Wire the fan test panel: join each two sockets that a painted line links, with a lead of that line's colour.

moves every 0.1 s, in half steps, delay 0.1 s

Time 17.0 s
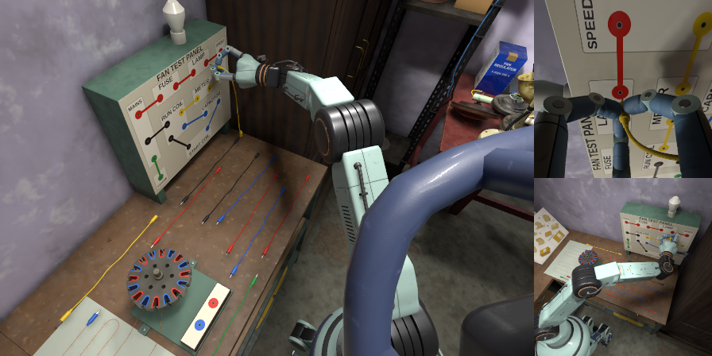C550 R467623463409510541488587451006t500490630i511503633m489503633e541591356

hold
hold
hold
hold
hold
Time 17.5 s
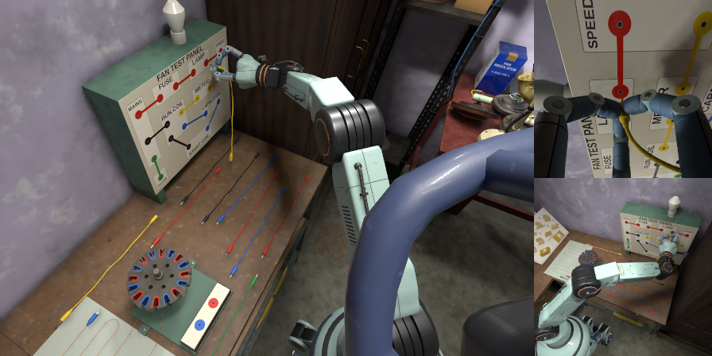C550 R467623463409510541488587451006t500490630i511503633m489503633e541591356

hold
hold
R496500503502500502500
R495500505
R495502505501502504500
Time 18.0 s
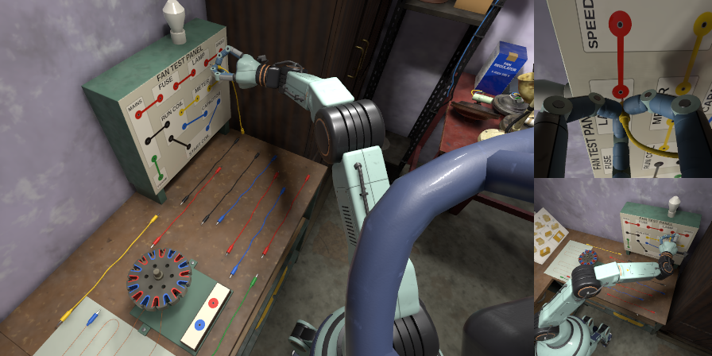C550 R466623463409509541487587452006t500490630i511503633m489503633e541592357

R495502505501502504500
R491500506
R489500508
R489502508
R489500506
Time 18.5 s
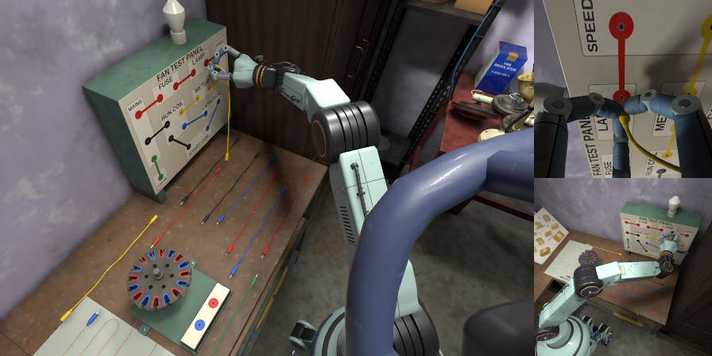C550 R464623465409507541485587453006t500490630i511503633m489503633e540594358

hold
hold
hold
hold
hold
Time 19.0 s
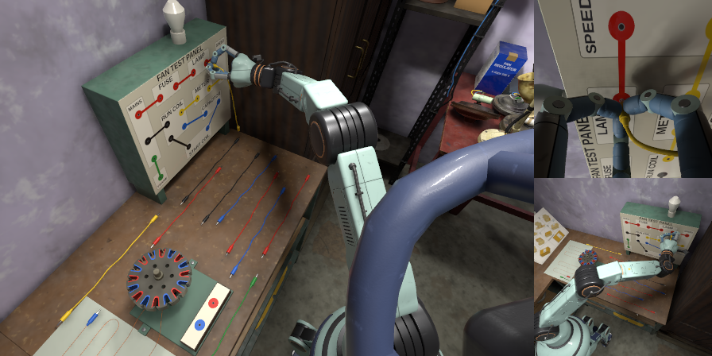C550 R463623465409507541485587453006t500490630i511503633m489503633e539595358

hold
hold
hold
hold
hold
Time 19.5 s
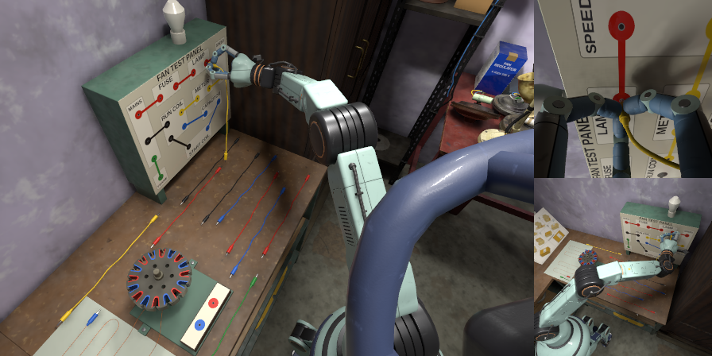C550 R463623465409507541485587453006t500490630i511503633m489503633e539595358

R497500505
R493500505
R491502506
R489502506
hold
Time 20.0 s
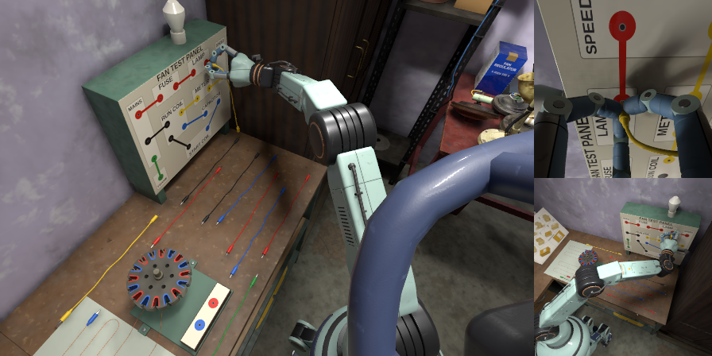C550 R462623466409507541485587453006t500490630i511503633m489503633e539595359

hold
hold
hold
hold
hold
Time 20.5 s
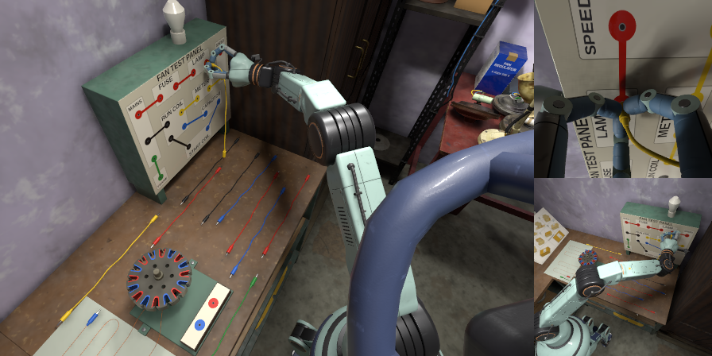C550 R462623466409507541485587453006t500490630i511503633m489503633e539596359

hold
hold
hold
hold
hold
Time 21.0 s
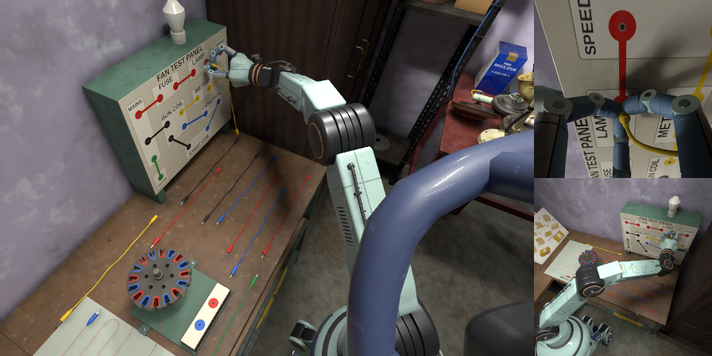C550 R462623466409507541485587453006t500490630i511503633m489503633e539596359

hold
hold
Rt500505496i485495490m514493490
hold
hold
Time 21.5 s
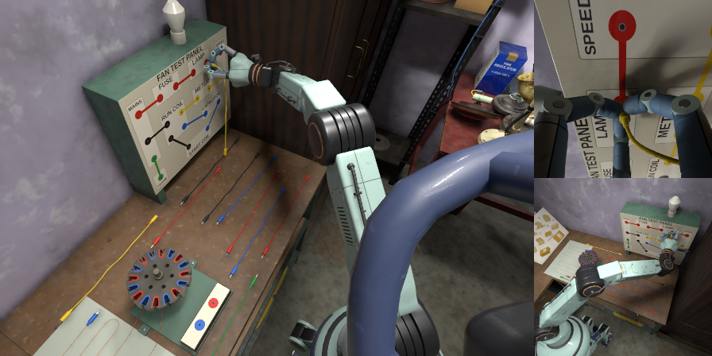C550 R462623466409507541485587453006t500490630i511503633m489503633e539596359

hold
hold
hold
hold
hold
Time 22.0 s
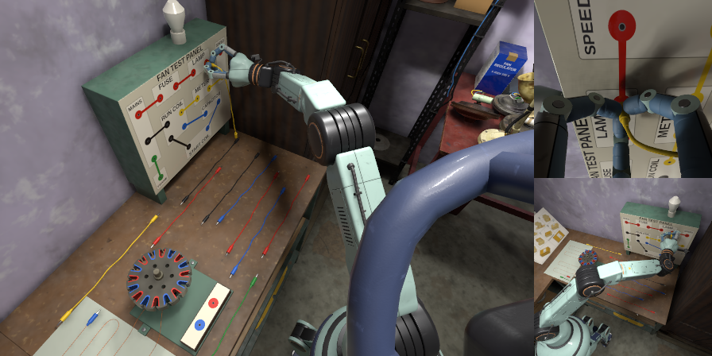C550 R462623466409507541485587453006t500490630i511503633m489503633e539596359

hold
hold
hold
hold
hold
